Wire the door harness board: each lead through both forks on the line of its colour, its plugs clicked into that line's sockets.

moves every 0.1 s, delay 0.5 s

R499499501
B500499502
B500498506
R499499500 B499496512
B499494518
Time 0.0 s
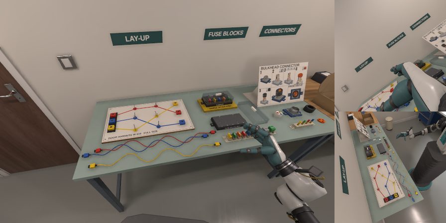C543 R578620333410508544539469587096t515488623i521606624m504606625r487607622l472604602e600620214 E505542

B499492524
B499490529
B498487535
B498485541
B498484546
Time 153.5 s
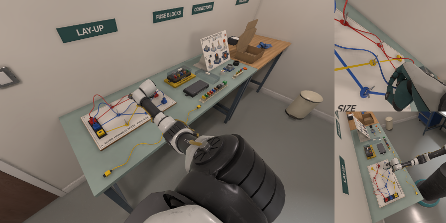C546 R469660417511599505462500593000t518537607i519551608m507545563r490542556l478542551e513620323 E448545

hold
hold
hold
R502501495
R503505493
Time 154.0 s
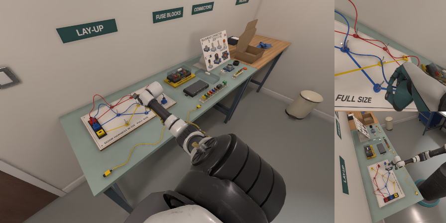C546 R467660410495600498460500592000t518537607i519551608m507545563r490543556l478542551e523622321 E448545

R503512493
R502518495
R501523497
R501522500
R501518501
R500512501
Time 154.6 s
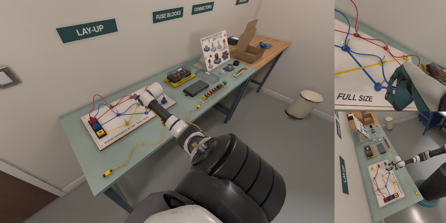C546 R468662409495600498460500592000t518537607i519551608m507545563r490543556l478542551e524623320 E448545

R500505500
hold
hold
Rt501507496
Rt500502498i500500498m500500502r500499502l500499501
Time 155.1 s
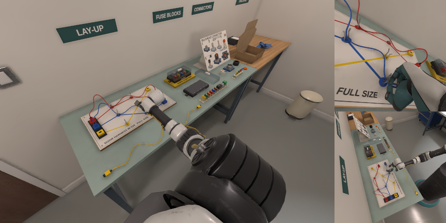C546 R469672409495600497460500592000t518537607i519551608m507545563r490543556l478542551e522625318 E448545

R500499499t499491500i498514500m500500505r500499504l501499503
Rt499485499i497522500m500497508r500497507l501497506
Rt499484501i497521500m500499508r500498507l501498507
Rt500488502i499511500m499500506r500499505
Rt500494500l500500502
Rm500500502r500500502l500500501
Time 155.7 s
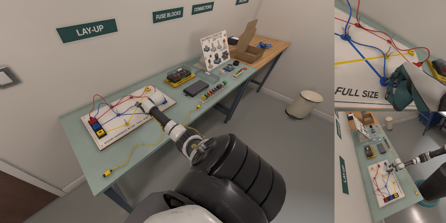C546 R469674409495600498460500592000t518537606i519553608m507545564r490542557l478541552e522625318 E448545

hold
hold
hold
hold
R500498499
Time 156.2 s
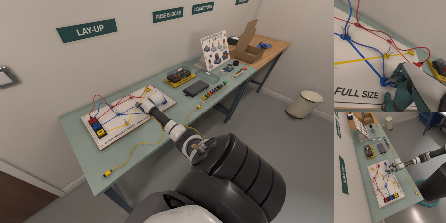C546 R469674409495600498460500592026t517518607i516575608m506544574r490540565l479539559e521625318 E448545

hold
R500497500
hold
R500498499
hold
R500497498t500501500
R501488499t499502500i500497499m500500499r500500499
R501477499t500501500i500499499m500501500r500500499
R501462500r500501500
R502453501499499500500i500501500r500500501
R503450505496496501500
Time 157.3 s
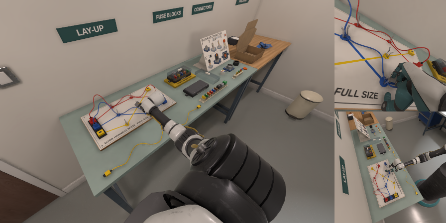C546 R468674409495600498460500592026t517518606i517575608m506543574r490540566l479539560e521625318 E448545

R505455509492493503500m500499500
R507463514488488507500
R509472517485485512500
R510475518487485518500
R510477516490487521500
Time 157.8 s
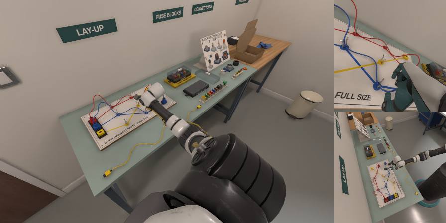C546 R469659410495600497460501592024t517519606i517574607m506544574r490540566l479539560e524622321 E448545

R508481512495490520500
R505486507498494516500
R503492502499497509500
R501495499
hold
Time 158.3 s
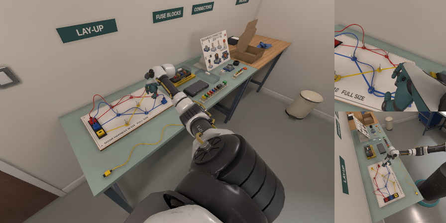C546 R472644417480594474440509579024t517519606i517574607m506543574r490540566l479539560e526606335 E448545

hold
hold
hold
hold
R501499497
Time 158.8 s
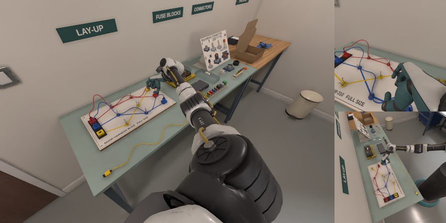C546 R474639420465588468433500574024t517519606i517574607m506543574r490540566l479539560e526597340 E448545

hold
hold
R500497497
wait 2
B500504500
B502517500
B504532501
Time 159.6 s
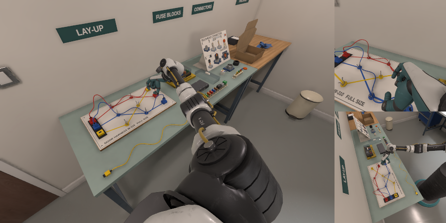C546 R474640420465588468433500574024t517519606i517574607m506543574r490540566l479539560e526597340 E448545

B506542502
B506542502
B505531501
R505501501 B502514500
hold
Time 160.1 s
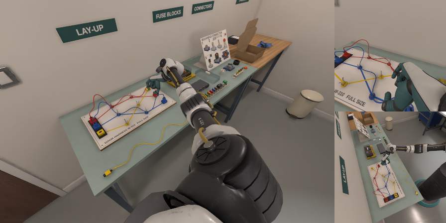C547 R473640419465588468433500574024t517519606i517574607m506543574r490540566l479539560e525598338 E448545

hold
hold
hold
hold
hold
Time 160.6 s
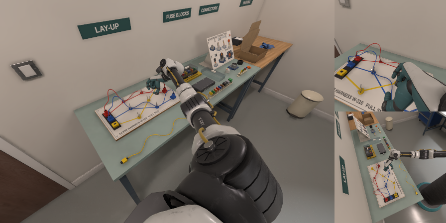C546 R475639422466589469433500574024t517519606i517574607m506543574r490540566l479539560e530597344 E448545

hold
hold
hold
hold
Ri500500501
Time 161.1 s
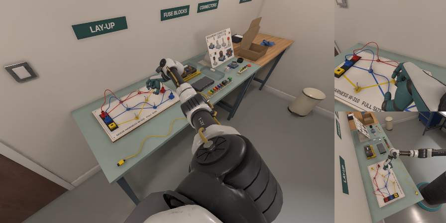C546 R473640419465588468433500574024t517519606i517574607m506543574r490540566l479539560e526598339 E448545

Rt500498504i499503506
Rt502491513i498513515
Rt500481517i498524516
Rt498474512i500525508
Rt498479504
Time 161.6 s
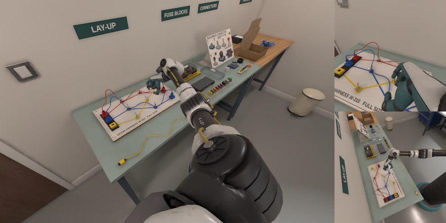C546 R474640420465588468433500574024t517519606i517574607m506543574r490540566l479539560e526597340 E448545

Rt499488499i501506499
hold
hold
R496501486500501498500t499506501i500495501
R491505474501501496500t499511501i500488501
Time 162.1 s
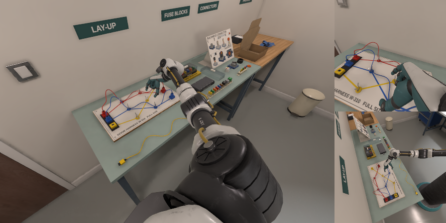C546 R474640420465588468433500574057t517500624i514600625m506543574r490540566l479539560e527598340 E448545

R487509460501501495500t500514501i500488501
R485509453501501495500t500512500i500492499
R483511447500502496500t500511500i500491499
R482512442t500512500i500490500
R483513439499501500500t500512500i500488500
